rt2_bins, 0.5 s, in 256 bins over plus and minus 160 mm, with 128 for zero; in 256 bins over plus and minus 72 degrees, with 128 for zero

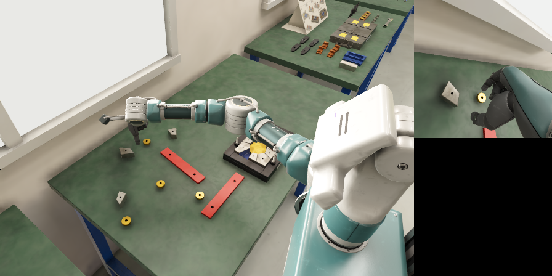R 713 -337 935, 0 1 -100, 64 -76 -1, 31, tips 15 15 124, 15 78 125, 6 44 74, -10 40 66, -21 39 60. Base. Camera 177 309 1696, 26 -67 -69, -92 -38 2

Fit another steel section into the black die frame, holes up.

0 157 150 107 127 128 110 174 128 128 128 128 128 128 128 128 128 128 128 128 128 128 128 128 128 128
